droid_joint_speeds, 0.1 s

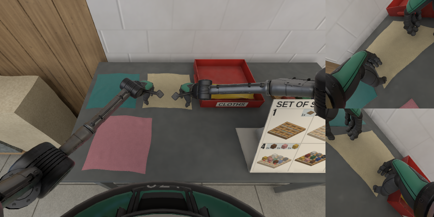R joints 74 31 -115 78 33 -33 75, 549 -111 25, 3 -1 -100, 97 25 3, 42, tips 15 18 124, 21 75 125, 4 75 125, -13 76 122, -28 78 109. L joints 28 14 -40 74 13 -51 22, 560 70 29, 5 -1 -100, -97 25 -5, 41, tips 15 -19 125, 21 -75 125, 4 -75 126, -13 -75 122, -27 -78 109. Torso joints 392. Base. Head 0 54. Camera 79 0 621, 58 0 -82, 0 -100 0

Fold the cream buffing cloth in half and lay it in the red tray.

[-0.09, -0.04, 0.02, -0.08, -0.09, 0.02, 0.04, 0.57, 0.000, 0.000, 0.000, 0.000, 0.000, 0.000, 0.000, 0.000, 0.000, 0.000, 0.000, 0.000, 0.000, 0.000, 0.000, 0.01, -0.06, -0.01, -0.17, -0.02, 0.13, -0.01, 0.57, 0.000, 0.000, 0.000, 0.000, 0.000, 0.000, 0.000, 0.000, 0.000, 0.000, 0.000, 0.000, 0.000, 0.000, 0.000, 0.000, 0.000, 0.000, 0.00, 0.00, 0.00]
